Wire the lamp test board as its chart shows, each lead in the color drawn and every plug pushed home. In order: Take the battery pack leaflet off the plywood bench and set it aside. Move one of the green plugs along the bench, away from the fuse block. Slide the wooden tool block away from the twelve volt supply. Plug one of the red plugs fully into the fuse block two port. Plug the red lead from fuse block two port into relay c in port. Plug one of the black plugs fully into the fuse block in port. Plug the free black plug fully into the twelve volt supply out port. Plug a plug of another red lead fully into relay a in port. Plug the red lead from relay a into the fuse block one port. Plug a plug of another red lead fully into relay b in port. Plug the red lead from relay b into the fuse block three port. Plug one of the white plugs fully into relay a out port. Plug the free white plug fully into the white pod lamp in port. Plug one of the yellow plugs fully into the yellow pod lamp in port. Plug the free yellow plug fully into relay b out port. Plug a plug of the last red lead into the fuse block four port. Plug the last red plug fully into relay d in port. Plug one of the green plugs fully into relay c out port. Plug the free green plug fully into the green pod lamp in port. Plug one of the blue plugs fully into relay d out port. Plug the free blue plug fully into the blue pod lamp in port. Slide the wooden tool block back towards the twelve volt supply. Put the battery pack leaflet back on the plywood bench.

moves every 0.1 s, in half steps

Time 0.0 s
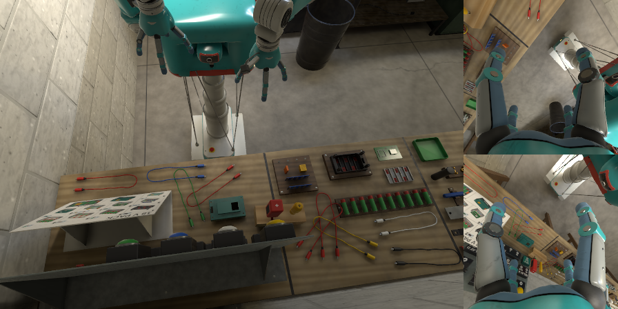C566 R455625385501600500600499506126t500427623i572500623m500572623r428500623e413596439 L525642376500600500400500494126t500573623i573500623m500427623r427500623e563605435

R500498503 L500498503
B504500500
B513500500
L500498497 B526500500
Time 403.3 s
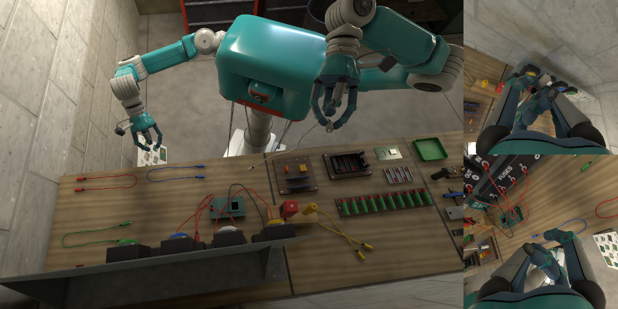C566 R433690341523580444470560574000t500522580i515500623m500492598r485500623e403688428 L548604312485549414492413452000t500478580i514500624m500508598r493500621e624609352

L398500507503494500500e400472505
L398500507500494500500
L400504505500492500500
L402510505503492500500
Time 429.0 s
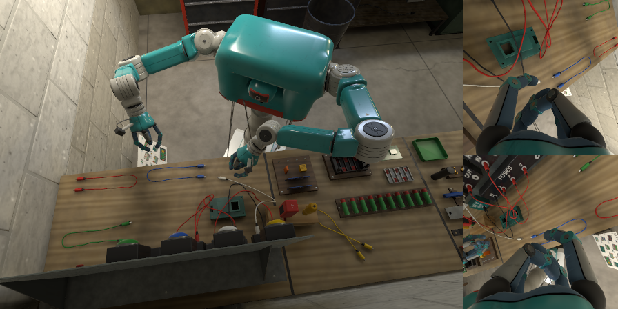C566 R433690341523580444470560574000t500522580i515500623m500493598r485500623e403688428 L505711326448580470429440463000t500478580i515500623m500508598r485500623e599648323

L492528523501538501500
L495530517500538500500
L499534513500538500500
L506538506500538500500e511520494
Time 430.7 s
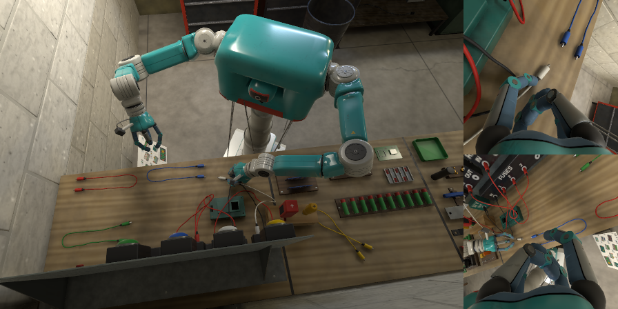C566 R433690341523580444470560574000t500522580i515500623m500493598r485500623e403687428 L501743331440580508421440510000t500478580i515500623m500508598r485500623e598668320

hold
L499498501500502500500
L494502503
L493504501
L493504501
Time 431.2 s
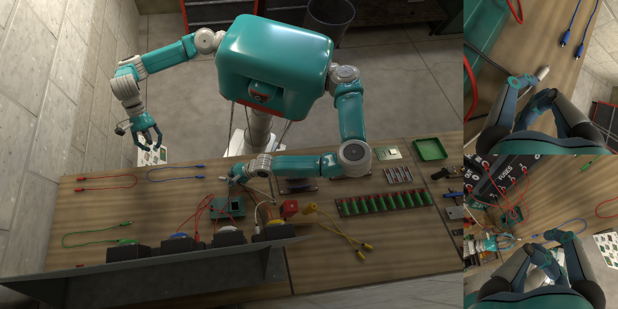C566 R433690341523580444470560574000t500522580i515500623m500493598r485500623e403687428 L500743331441580508421440511000t500478580i515500623m500508598r485500623e597669320

L493504501
L492504503
L492504503
L492504500499502501500
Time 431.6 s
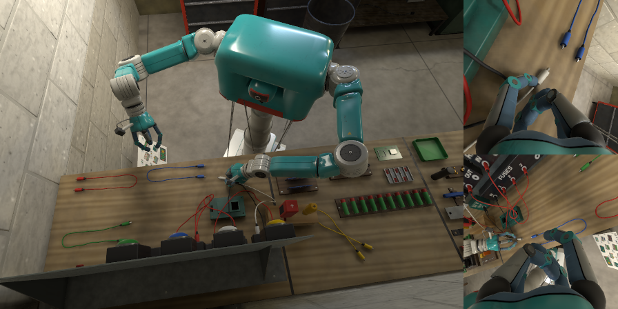C566 R433690341523580444470560574000t500522580i515500623m500493598r485500623e403687428 L499745331441580508421440511000t500478580i515500623m500508598r485500623e595670320

L493504501
L493504501
L493504501
L494504500
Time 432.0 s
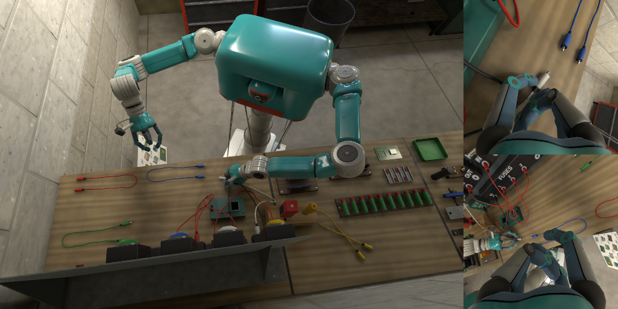C566 R433690341523580444470560574000t500522580i515500623m500493598r485500623e403687428 L497746331440580509421440512000t500478580i515500623m500508598r485500623e593672320

L496506501
L499508501
L500508503e490500502
L501508501e490500502
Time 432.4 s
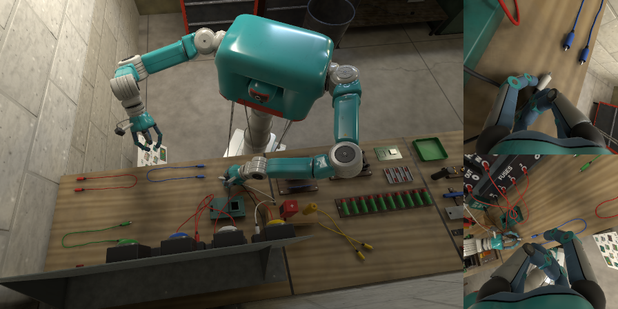C566 R433690341523580444470560574000t500522580i515500623m500492598r485500623e403687428 L496748331440580509421440512000t500478580i515500623m500508598r485500623e592673321

L501498501e500502500
L501496501i499500501r499500501
hold
Lr498500502
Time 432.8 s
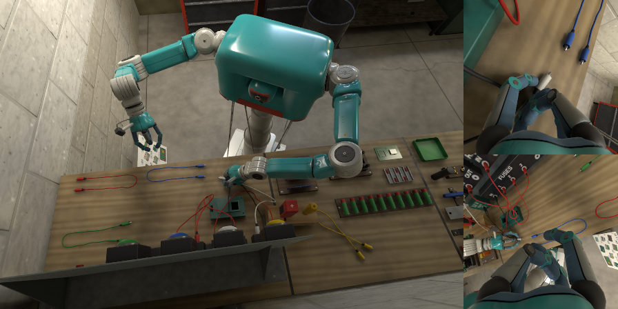C566 R433690341523580444470560574000t500522580i515500623m500493598r485500623e403687428 L496748331440580509421440512000t500478580i515500623m500508598r485500623e592673321

Lr498500501
Li501500500
Li497500500r497500500
Li484500492r502500499
Li483500492r516500493
Li483500491
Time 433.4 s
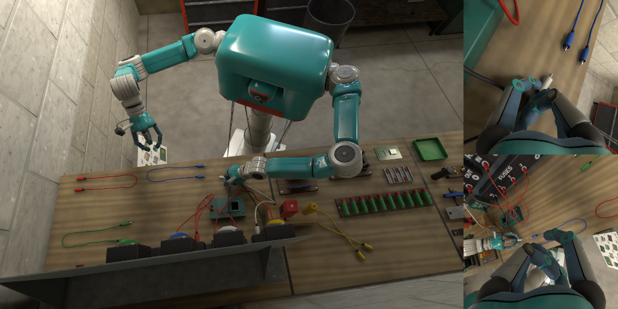C566 R433690341523580444470560574000t500522580i515500623m500492598r485500623e403687428 L496748331440580509421440512000t500478580i507500621m500508598r484500624e592673321

Li484500490
L500498500i483500488
hold
Li484500489
